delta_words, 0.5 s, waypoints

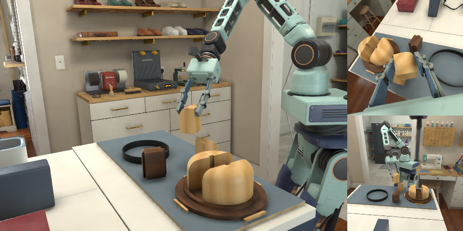R 43 191 891, -36 68 -64, -88 -1 48, 51. Camera 1259, -1 23 97, 100 4 0

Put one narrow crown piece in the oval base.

R right 12 up 14 near 145 ccw 34 close 10
